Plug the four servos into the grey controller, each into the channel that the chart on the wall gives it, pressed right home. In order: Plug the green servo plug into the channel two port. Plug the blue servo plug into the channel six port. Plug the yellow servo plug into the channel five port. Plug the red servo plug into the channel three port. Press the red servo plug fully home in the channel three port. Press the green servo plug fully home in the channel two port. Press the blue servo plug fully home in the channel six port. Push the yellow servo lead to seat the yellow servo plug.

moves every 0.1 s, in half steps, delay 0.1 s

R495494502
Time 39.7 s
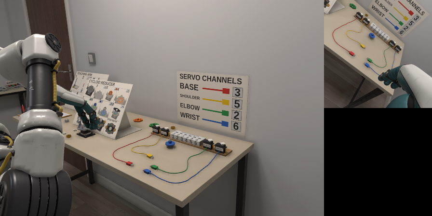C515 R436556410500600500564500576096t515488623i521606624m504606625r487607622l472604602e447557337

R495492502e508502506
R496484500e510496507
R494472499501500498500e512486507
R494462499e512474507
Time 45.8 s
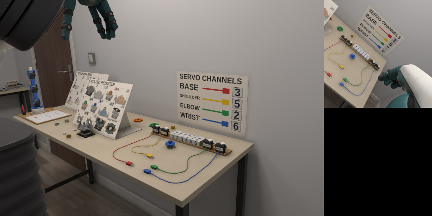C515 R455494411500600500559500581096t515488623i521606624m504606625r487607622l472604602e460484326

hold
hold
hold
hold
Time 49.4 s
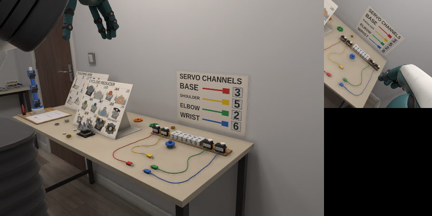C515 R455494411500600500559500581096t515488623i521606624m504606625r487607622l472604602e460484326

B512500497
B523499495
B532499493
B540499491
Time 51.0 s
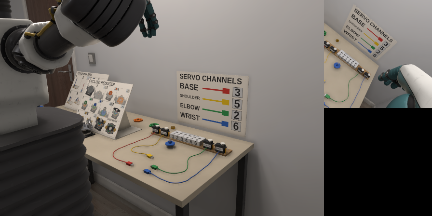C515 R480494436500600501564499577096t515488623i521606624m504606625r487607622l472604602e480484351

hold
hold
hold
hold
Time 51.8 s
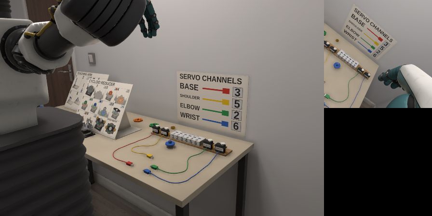C515 R480494436500600500564500577096t515488623i520606624m504599625r487604622l472604602e480484351

Rm502452453r502440452l507436478
Ri498500500m502475459r504464447l506451454
Rl504479458
Rm501499492r500500487l501499476
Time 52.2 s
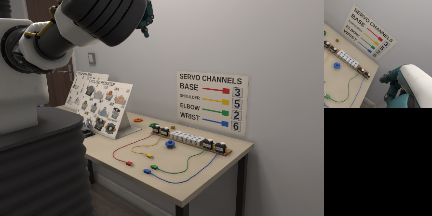C515 R480494436500600500564500577071t515488623i516604624m506544578r490540573l478537574e480484351

Rm500500498
R497500509500502506500t500509501i499491501r500500499l501501497
R494514517498508518500t500512501i499489501
R493528527497518533500t500514501i500487501
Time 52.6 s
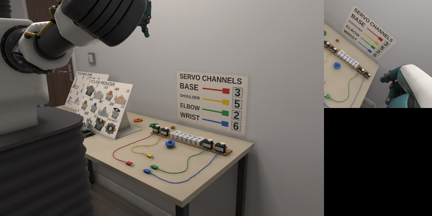C515 R480494437497600500565502576064t515492624i515600625m506543574r490540566l479539561e480484352

R488542534497526546500t500512500i500487500l500500499
R484548539494532555500t500513500i500487500
R482552540492534559500t500513500i500488500
R479550537491538558500t500513500i500488500
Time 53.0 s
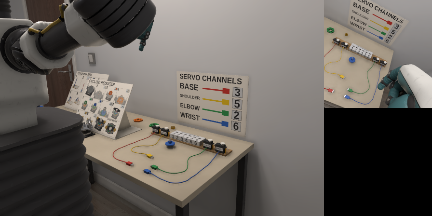C515 R476504443463593501573528562040t515508624i515584625m506544574r490540566l479539560e484484356

R477548535489540557500t500511500i500488500
R478544533487542557500t500509500i500488500
R476540532485542556500t500508500i500495500
R477536530484540554500t500503500i500495500
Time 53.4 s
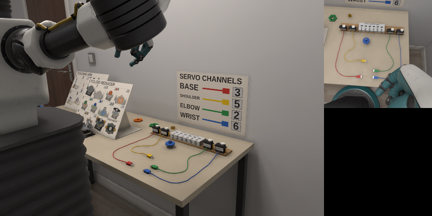C515 R471513449433574509570559540022t515520624i515571625m506543574r490540566l479539560e488488359

R479534531481542555500t500503500
R481532530479544554500
R481530530478544552500t501512497i502488497m500500498r500500498l500500499
R484528528478542552500t500503499i500497499m500500499r500500499l501500500
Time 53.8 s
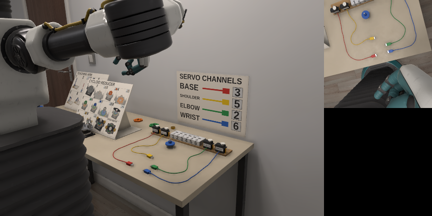C515 R466520456413541528544589509015t515525624i515567625m506543574r490540566l479539560e492494363

R486524527478542552500t501510498i501490498m500500498r500500498l500500499
R490522528476542551500t499496502i498506502m500500501r500500501l500500501
R494520530474542550500
R497518528472542550500t499494501
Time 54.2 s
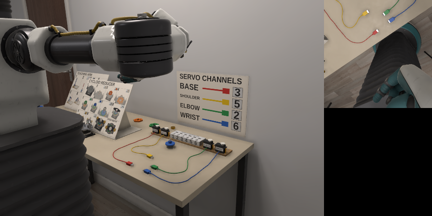C515 R464525462415514551507599485006t516531624i516561625m506543573r490540565l478539559e493501363

R500518530474542550500i500503500
R505518529473542552500
R510516527473540552500
R514516528472540552500
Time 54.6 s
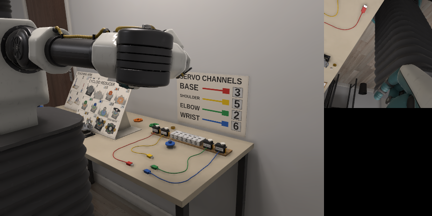C515 R465528468432496573463588471013t515527624i515566625m506544574r490540566l478539560e492508362

R516516527472540550500
R521518526472542552500
R526518524473540552500
R530520523473540552500
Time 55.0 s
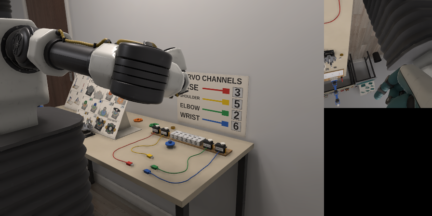C515 R471532473460492591425561473013t515527624i515566625m506544574r490540566l478539560e489515361

R535522523473540552500
R537524521475540553500
R542526519475540555500e487512489
R545530516475538555500e485514488
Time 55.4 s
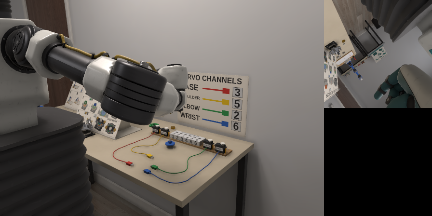C515 R480537477489499599403523490013t515527624i515566625m506544574r490540566l478539560e486520358

R547532512475538555500e481530489
R549536511477540554500e479534488
R551538507477540555500e483516488
R550542502477540555500e487508489
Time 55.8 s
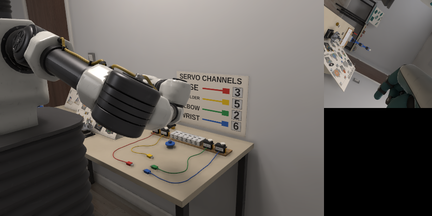C515 R491545479514517597403483517013t515527624i515566625m506544574r490540566l478539560e483525356

R549546498479540554500e485508488
R549550494479540556500e485514488
R548552491479538556500
R546552488480538557500
